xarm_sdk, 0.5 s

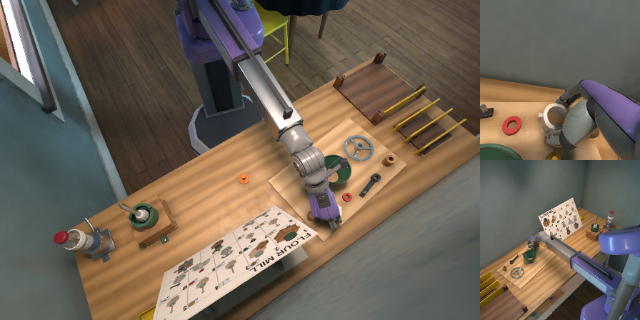R 868 220 41, 4 33 -94, 99 -10 0, 49, tips 16 15 122, 24 79 123, 6 78 123, -8 30 72, -17 30 63. Base. Camera 980 -56 843, -42 4 -91, 25 97 -8
arm.set_servo_cartesian([867.8, 220.4, 41.3, 179.9, -19.6, 84.0])
arm.set_gripper_position(446)
arm.move_thumb(15.6, 14.7, 121.9)
arm.move_index(23.5, 78.8, 122.8)
arm.move_middle(5.6, 78.3, 123.0)
arm.move_ring(-8.4, 29.6, 72.2)
arm.move_little(-16.6, 30.5, 62.8)
base.move(0.0, 0.0, 0.0)

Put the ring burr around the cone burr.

arm.set_servo_cartesian([867.0, 218.8, 58.4, 180.0, -19.7, 84.0])
arm.set_gripper_position(311)
arm.move_thumb(16.6, 36.4, 116.9)
arm.move_index(22.5, 68.1, 121.8)
arm.move_middle(5.4, 64.6, 120.0)
arm.move_ring(-8.3, 28.1, 66.6)
arm.move_little(-15.9, 30.2, 58.8)
